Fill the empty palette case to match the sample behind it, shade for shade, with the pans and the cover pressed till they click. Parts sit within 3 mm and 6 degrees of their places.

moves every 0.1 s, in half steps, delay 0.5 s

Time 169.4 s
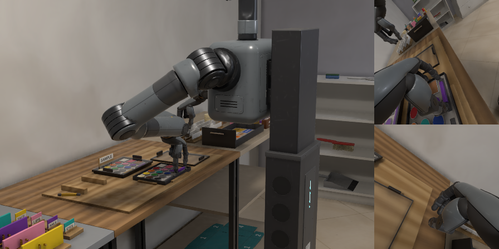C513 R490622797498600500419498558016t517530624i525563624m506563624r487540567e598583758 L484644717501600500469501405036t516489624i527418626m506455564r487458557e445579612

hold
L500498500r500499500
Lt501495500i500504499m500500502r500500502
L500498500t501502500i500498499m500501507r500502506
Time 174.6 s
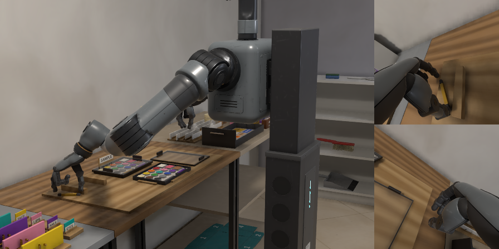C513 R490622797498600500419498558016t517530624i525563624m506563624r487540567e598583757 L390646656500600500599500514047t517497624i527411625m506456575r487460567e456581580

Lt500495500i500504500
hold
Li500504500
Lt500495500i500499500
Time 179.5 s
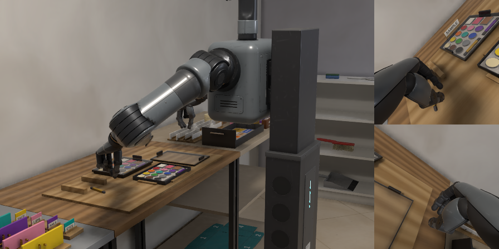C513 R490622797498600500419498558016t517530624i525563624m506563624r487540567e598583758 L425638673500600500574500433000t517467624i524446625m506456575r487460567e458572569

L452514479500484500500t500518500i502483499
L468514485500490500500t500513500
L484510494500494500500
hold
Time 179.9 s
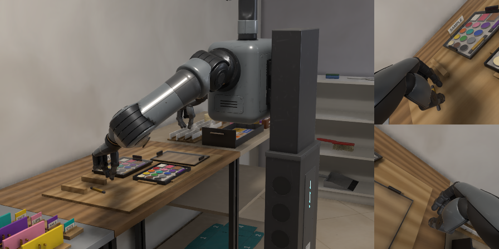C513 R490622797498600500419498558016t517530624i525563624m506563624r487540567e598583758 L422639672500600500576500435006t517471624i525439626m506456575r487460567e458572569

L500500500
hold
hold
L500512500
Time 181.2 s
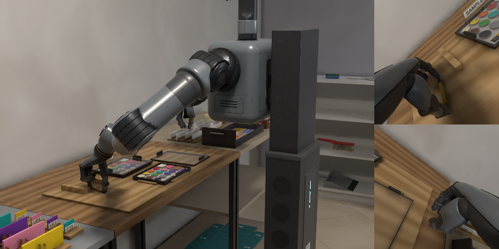C513 R490622797498600500419498558016t517530624i525563624m506563624r487540567e598583758 L412647667500600500583500445043t517495624i527414625m506456575r487460567e459576570

hold
Li500501500
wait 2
Lt501498500i500504500
Lt500494500i499508500m500500498r500500498
Lm500500497r500500497
Lt500493500i499507500
Lt501492500i500506500m500500497r500500497
Lt501491500i500507500m500500497r500500497
Lt501491500i499507500m500500497
Lt501490500m500500497r500500497
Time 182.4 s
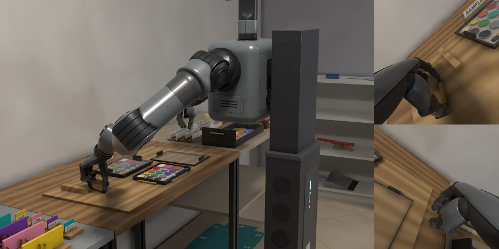C513 R491622797498600500419498558016t517530624i525563624m506563624r487540567e598583758 L412647667500600500583500445042t517494623i527415625m506456575r487460566e459576570

L499502498500500500500
L501490497m500500497r500500497
L499468498
L507456503500506500500m500500497r500499498e489470491
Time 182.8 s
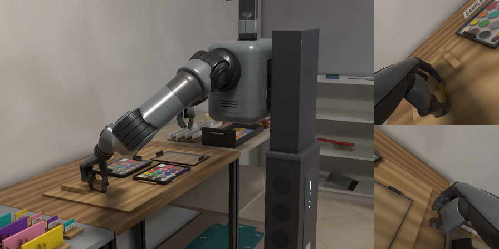C513 R491622797498600500419498558016t517530624i525563624m506563624r487540567e598583758 L412647667500600501583501445037t516491623i527419625m506456571r487459562e459576570

L528462513500520500500e489468491
L546476522500530500500
L555488528500534500500m500499498r500499499
L557496527500536500500
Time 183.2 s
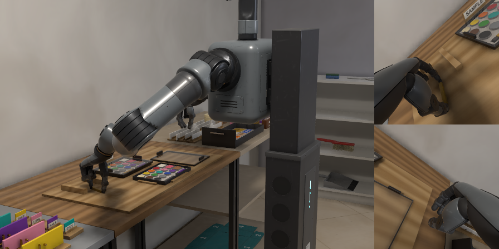C513 R490622797498600500419498558016t517530624i525563624m506563624r487540567e598583758 L412646667500600501583501445036t516490624i527419625m506456568r487459559e459576570

L559500528500536500500
L559500528500536500500
L562500528500536500500
L561498529500536500500
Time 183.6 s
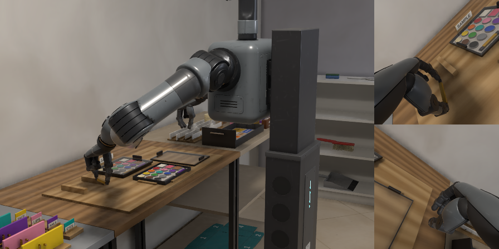C513 R490622797498600500419498558016t517530624i525563624m506563624r487540567e598583758 L417639670500600501575501434036t516490624i527419625m506456565r487459557e457570568

L561498529501536497500
L559500528501536497500
L559500528500536500500
L559500528500536500500
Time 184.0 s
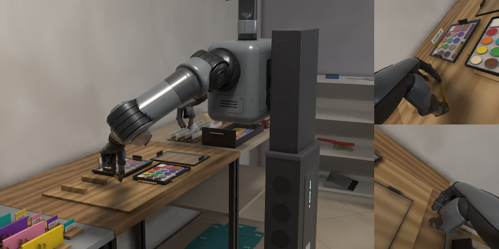C513 R490622797498600500419498558016t517530624i525563624m506563624r487540567e598583758 L429638675499600500558501418037t516490624i527419625m506455563r486458557e456569569

L559498528500538500500
L559498528500538500500e476492533
L559500528501536497500
L559500528501536497500
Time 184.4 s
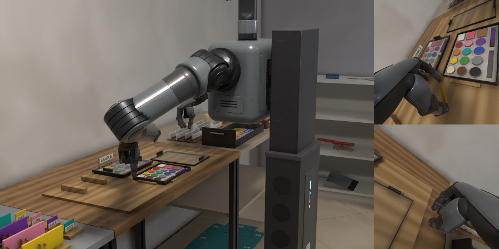C513 R490622797498600500419498558016t517530624i525563624m506563624r487540567e598583758 L444638682500600500530500404037t516490624i527419625m506455563r486458557e454569572

L559502528500536500500
L553508525500534500500
L541520518500526500500
L528524513500518500500
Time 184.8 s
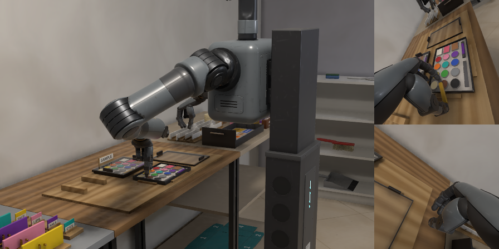C513 R490622797498600500419498558016t517530624i525563624m506563624r487540567e598583758 L455638688500600500505500400037t516490624i527419625m506455563r486458557e449569578

hold
hold
hold
L502508499
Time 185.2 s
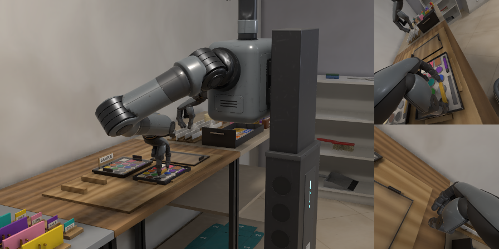C513 R490622797498600500419498558016t517530624i525563624m506563624r487540567e598583757 L470639694500600500475500403037t516490624i527419625m506455563r486458557e445569587

L503516498
L502514496
L499508498
L499508498
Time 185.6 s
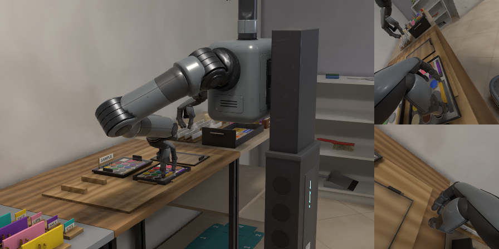C513 R490622797498600500419498558016t517530624i525563624m506563624r487540567e598583757 L473642696500600500467500406037t516490624i527419625m506455563r486458557e445571590

L500508500
hold
L500502500
hold
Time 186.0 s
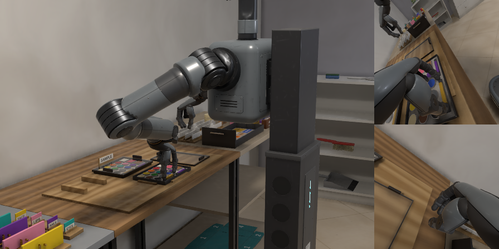C513 R490622797498600500419498558016t517530624i525563624m506563624r487540567e598583757 L474645696500600500467500406037t516490624i527419625m506455563r486458557e445572590

hold
R483512490498498497500 L500500500r500499500
R464524478494496492500 L500498500t501495500i500504500m500501503r500500502
R446534469493492486500 Lt501501500i500497500m500502507r500502506
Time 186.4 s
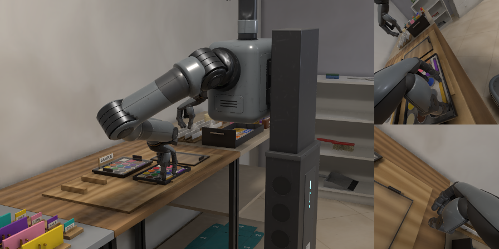C513 R490622797498600500419498558016t517530624i525563624m506563624r487540567e598583757 L473646696500600500467500406037t516490624i527419625m506455563r486458557e446573590

R434542462491490482500 Lt501506500i501493500m500499508r500501506
R430546460489490481500 L500498500t501507500i501492500m500500509r500501506
R432544459491490482500 L500496500r500501505
R431534457489492483500 L500490500t500502500
